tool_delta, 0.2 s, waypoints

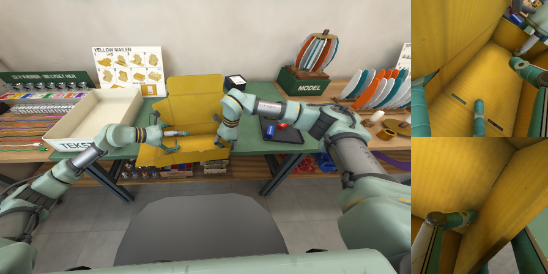R 94 497 395, -1 100 1, 99 1 12, 5, tips 0 -13 142, 6 8 145, -5 8 145. L -116 451 421, 79 46 41, 61 -68 -41, 98, tips 0 58 147, 51 -29 147, -47 -28 146. Base. Camera 1330, 0 74 68, 100 0 0

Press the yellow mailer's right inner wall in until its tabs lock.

R501502507499499500504t500497501i502500499m497501500 L491488506501499502523t500500500i495507501m467465485 B500500500
